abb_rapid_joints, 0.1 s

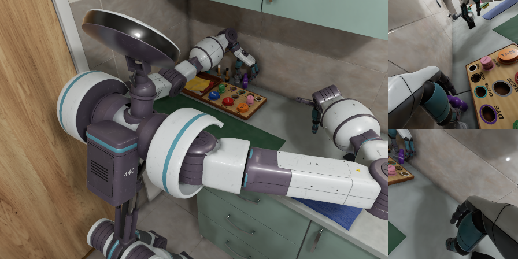R joints 101 71 -89 110 -120 55 -136, 716 -371 112, 0 0 -100, 100 7 0, 40, tips 21 28 153, 30 88 154, 6 88 155. L joints 86 7 -20 37 54 -83 -70, 964 111 72, 8 3 -100, -25 97 1, 39, tips 21 -29 153, 30 -88 155, 6 -88 154. Torso joints 503. Base. Camera -392 -560 1004, 59 46 -66, 58 -81 -5
T_ROB_R: MoveAbsJ [101.4,70.5,-89.4,109.7,-120.1,55.4,-135.7], vmax, fine, tool0;
T_ROB_R: g_MoveTo 40.0;
T_ROB_R: Set_thumb [21.0,27.8,153.4];
T_ROB_R: Set_index [30.4,88.0,154.4];
T_ROB_R: Set_middle [5.6,88.3,154.7];
T_ROB_L: MoveAbsJ [85.6,6.9,-19.9,37.1,53.9,-82.9,-70.0], vmax, fine, tool0;
T_ROB_L: g_MoveTo 38.8;
T_ROB_L: Set_thumb [20.9,-28.6,152.9];
T_ROB_L: Set_index [29.8,-87.7,154.9];
T_ROB_L: Set_middle [5.6,-87.9,154.4];
Set_torso [503.2];
Set_base [0.0,0.0,0.0];

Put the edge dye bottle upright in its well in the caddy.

T_ROB_R: g_MoveTo 40.1;
T_ROB_R: Set_thumb [21.0,27.9,153.4];
T_ROB_R: Set_index [30.3,88.0,154.3];
T_ROB_L: MoveAbsJ [85.2,6.9,-19.9,36.7,53.9,-82.2,-70.6], vmax, fine, tool0;
T_ROB_L: g_MoveTo 39.1;
T_ROB_L: Set_thumb [21.1,-28.3,153.0];
T_ROB_L: Set_index [29.8,-87.4,154.9];
T_ROB_L: Set_middle [5.6,-87.6,154.4];
Set_base [-0.1,0.0,0.0];
